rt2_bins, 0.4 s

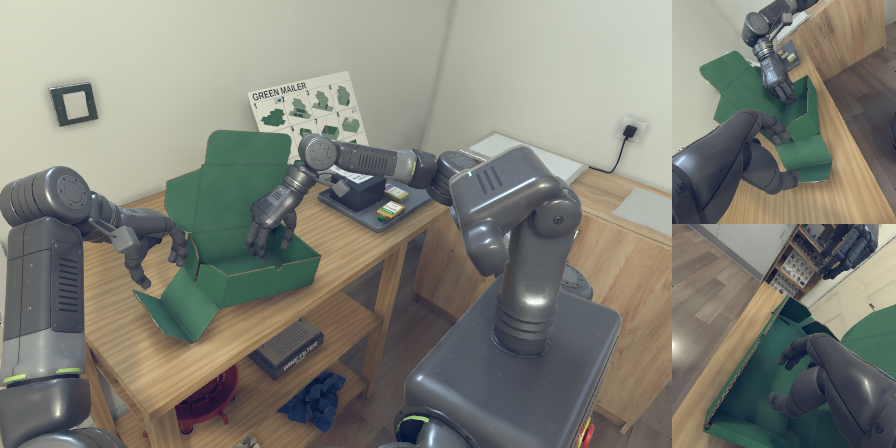R 551 -54 954, 4 1 -100, 14 99 2, 42, tips 15 18 124, 23 75 126, 6 75 125, -10 41 67, -21 39 60. L 546 194 1045, 2 -10 -99, -18 98 -11, 47, tips 15 -16 125, 24 -78 126, 6 -78 125, -10 -40 66, -21 -39 59. Base. Camera 10 451 1531, 50 -66 -56, -75 -65 9

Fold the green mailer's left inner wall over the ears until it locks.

0 130 141 101 128 128 128 143 128 128 128 128 128 128 128 128 128 128 128 128 128 128 128 128 128 128 128 128 128 131 128 128 128 128 128 128 128 128 128 128 128 128 128 128 128 128 128 128
